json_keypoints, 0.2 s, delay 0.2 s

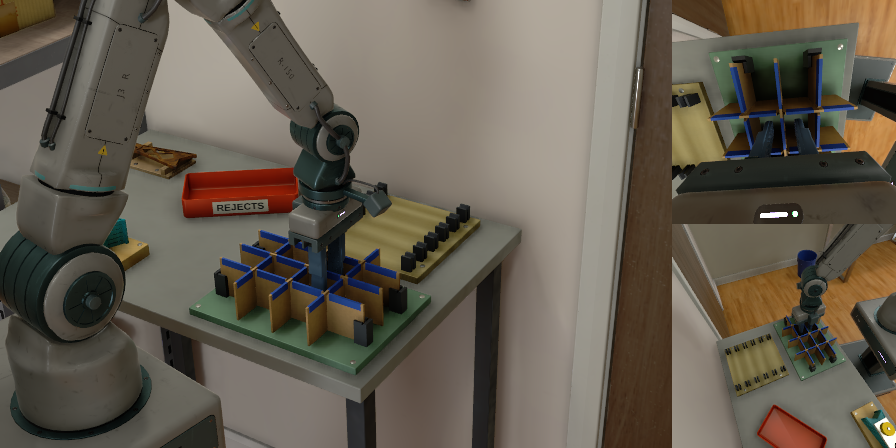R 438 -46 52, 0 3 -100, -99 -16 0, 30. Base. Camera -489 -968 869, 62 61 -49, 68 -73 -4
{"arm": {"points": [438.2, -48.7, 172.1, 462.2, -41.5, 52.2, 413.1, -49.6, 52.2]}, "base": [0.0, 0.0, 0.000]}

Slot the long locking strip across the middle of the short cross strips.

{"arm": {"points": [438.4, -48.5, 237.3, 462.3, -41.2, 117.3, 413.3, -49.4, 117.3]}, "base": [0.1, 0.0, 0.000]}
